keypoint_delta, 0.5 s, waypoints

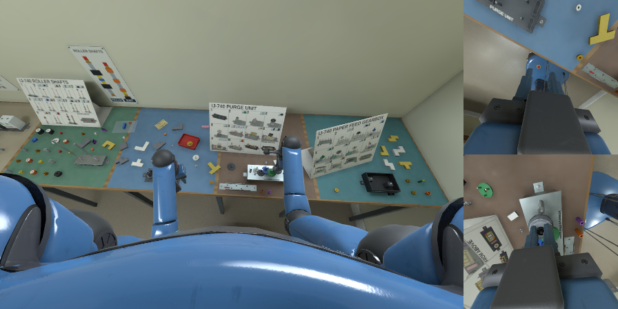R 251 823 390, 0 100 0, -5 0 -100, 15. L -249 766 290, 0 100 0, 97 0 25, 33. Base. Camera 1726, 0 87 50, 100 0 0

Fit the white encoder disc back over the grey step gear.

R500502500501499513499499487 L500500500 B500500500
